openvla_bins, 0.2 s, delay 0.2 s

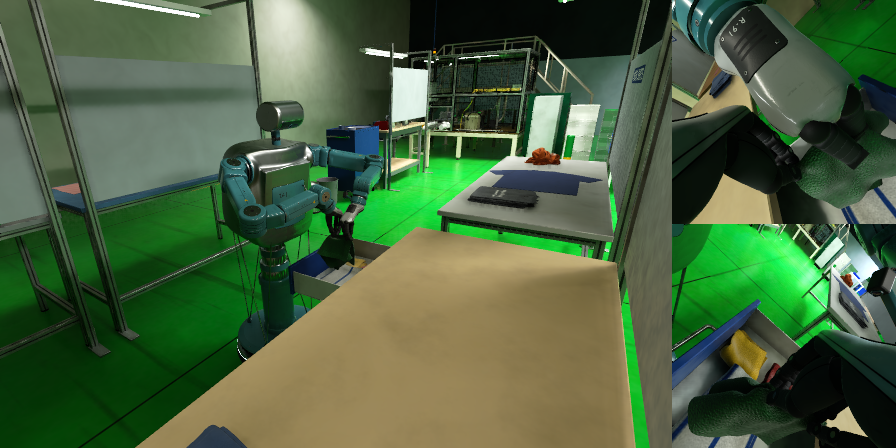R -4 39 1518, 3 94 34, 60 -29 74, 2, tips 15 34 124, 21 50 125, 8 51 125. L 50 55 1469, 3 94 34, 51 -31 80, 0, tips 16 -34 124, 21 -48 125, 4 -45 124. Base. Camera 1435, -3 -94 -34

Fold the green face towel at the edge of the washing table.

131 108 117 128 128 128 0 128 128 128 128 128 128 128 128 128 132 109 116 128 128 128 0 128 128 128 128 128 128 128 128 128 128 128 128
